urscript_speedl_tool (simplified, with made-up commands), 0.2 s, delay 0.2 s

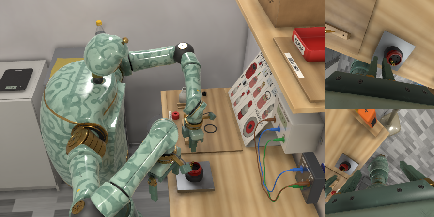R -10 904 757, 0 100 0, -55 0 -84, 110. L 101 1090 1101, -1 100 0, 26 1 -97, 14. Base. Camera 1216, -1 63 78, 100 2 0

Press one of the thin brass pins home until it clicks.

right: speedl(in_tool([0.000, 0.000, 0.000, 0.00, 0.00, 0.00]), a=5)
right: rq_move(0)
left: speedl(in_tool([-0.004, 0.010, 0.060, 0.00, 0.00, -0.07]), a=5)
left: rq_move(223)
set_base([0.000, 0.000, 0.00])
